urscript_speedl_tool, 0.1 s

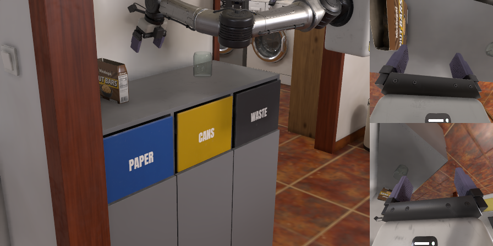R 328 244 2188, -7 99 -8, 100 8 4, 94. L -140 356 1760, -30 90 31, 72 0 70, 94. Base. Camera 1444, 0 35 94, 100 1 0

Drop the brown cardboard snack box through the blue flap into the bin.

speedl(in_tool([0.000, 0.000, 0.000, 0.00, 0.00, 0.00]), a=5) # right
rq_move(0) # right
speedl(in_tool([0.000, 0.000, 0.000, 0.00, 0.00, 0.00]), a=5) # left
rq_move(0) # left
set_base([-0.021, 0.158, 0.00])
